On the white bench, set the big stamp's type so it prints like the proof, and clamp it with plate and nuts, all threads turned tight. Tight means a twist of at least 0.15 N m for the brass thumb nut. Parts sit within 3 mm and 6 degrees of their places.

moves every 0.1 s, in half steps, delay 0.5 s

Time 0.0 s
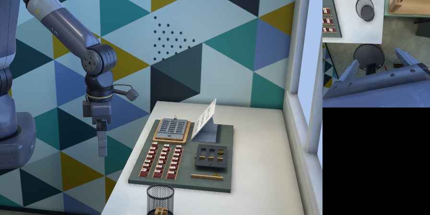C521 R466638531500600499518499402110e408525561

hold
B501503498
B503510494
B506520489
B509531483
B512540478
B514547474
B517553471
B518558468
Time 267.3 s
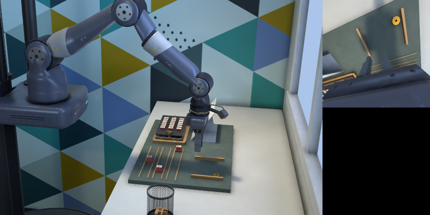C521 R537681617500600501489501401029e476566636

R524518459499420499500
R511522477499444499500
R503520491499470499500
R501518499
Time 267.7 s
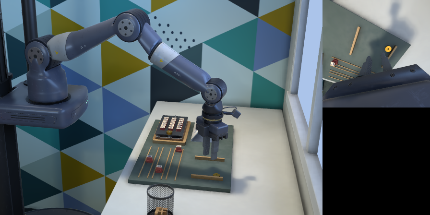C521 R546681602500600501565501424029e478577629

R500510500
R499506501
hold
R499500501
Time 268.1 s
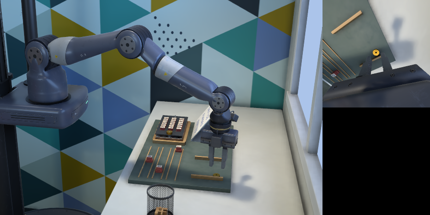C521 R550685594500600500595501468029e480589624

hold
hold
hold
R499510504500498500500
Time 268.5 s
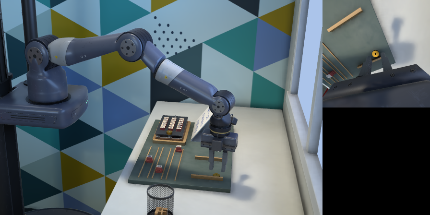C521 R551687594500600500595500470029e481591624

R497520506
R497526506
R497526503
R499520501
R499508499
hold
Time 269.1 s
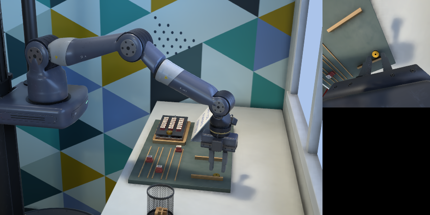C521 R551688594500600500595500470029e481592624

R499500499501500499482
hold
hold
hold
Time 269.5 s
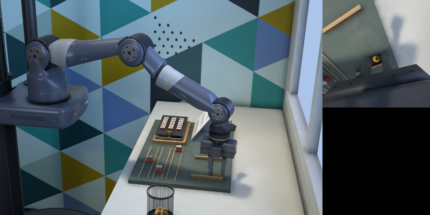C521 R550694595499600500596500471029e482596624

hold
hold
R497482500
R497460503500498500500
